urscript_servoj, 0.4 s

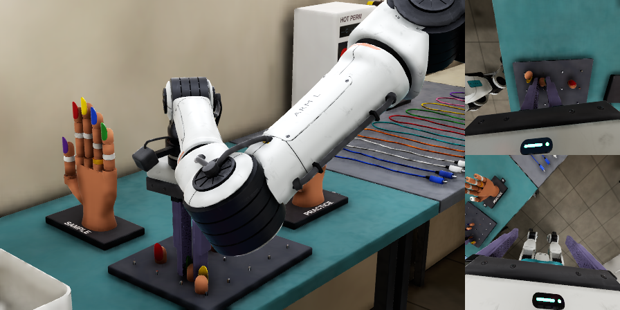R joints 116 5 -85 88 116 -98 86, 370 45 348, 0 0 -100, -1 -100 0, 128. L joints -50 38 54 121 -121 98 137, 165 530 33, 0 0 -100, 49 87 0, 18. Torso joints 375. Camera -824 390 553, 94 8 -32, 8 -100 0
servoj([2.0209, 0.0903, -1.4777, 1.5299, 2.0159, -1.7099, 1.5000]) # right
rq_move(0) # right
servoj([-0.8710, 0.6637, 0.9340, 2.1086, -2.1034, 1.7142, 2.3970]) # left
rq_move(218) # left
set_torso([0.375])

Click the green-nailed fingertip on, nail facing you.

servoj([-0.8727, 0.6724, 0.9644, 2.1263, -2.0815, 1.7452, 2.4066]) # left
rq_move(254) # left
